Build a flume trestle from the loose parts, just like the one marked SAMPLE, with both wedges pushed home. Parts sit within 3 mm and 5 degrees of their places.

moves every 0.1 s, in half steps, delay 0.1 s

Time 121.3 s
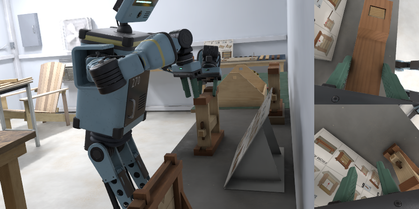C512 R528570578514599504441505581036e458537534 L547585643480582446406501535066e552573741

L500500500
L502490508
L506472519
L505456530
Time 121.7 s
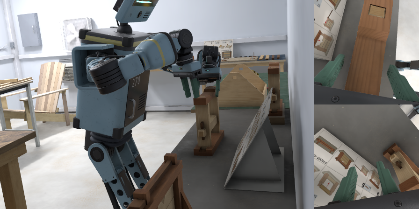C512 R528570578514599504441505581036e458537534 L548584644480582446406501535079e552572743

L498446537
L476448538
L446458533
L432470526
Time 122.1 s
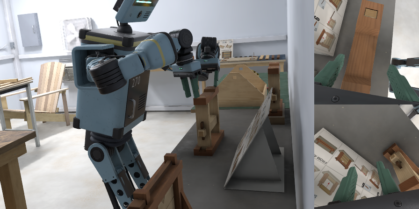C512 R528570578514599504441505581036e458537534 L545573652481582446406501535079e554567747

L439478522
L460486515
L483494506
hold
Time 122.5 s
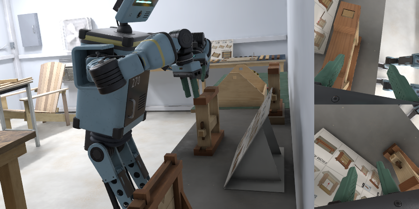C512 R528570578514599504441505581036e458537534 L533568656481582446406501535079e554566748

hold
hold
R508518488510506500500
R515538474522510499500
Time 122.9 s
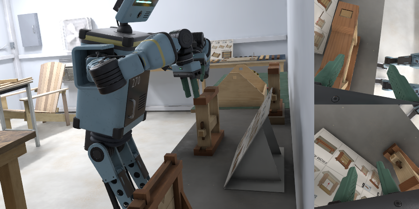C512 R528571578514599505442505581036e457538534 L533568656481582446406501535079e554566748

R517550465528512498500
R519550465528512498500
R518548469529512500500
R516540472525510500500
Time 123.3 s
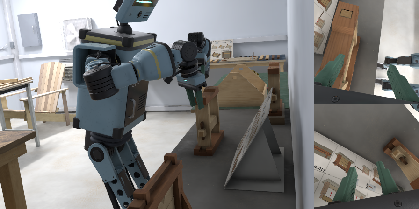C512 R532582570516596524449488585036e450543533 L533568656481582446406501535079e554566748

R511524483515506501500
hold
R500500500
hold
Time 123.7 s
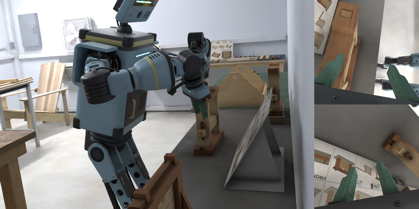C512 R534586567517593532453479586036e449545533 L533568656481582446406501535079e554566748

hold
hold
hold
hold
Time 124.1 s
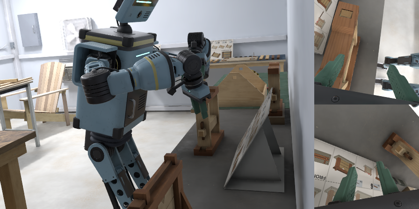C512 R534586567517593532453480586036e449545533 L533568656480582446406501535079e554566748

hold
hold
hold
hold
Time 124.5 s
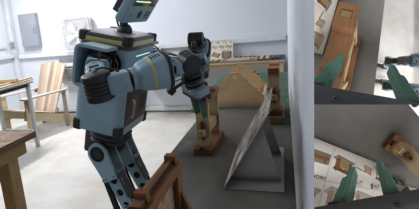C512 R534586567517593532453480586036e449545533 L533568656480582446406501535079e554566748

done
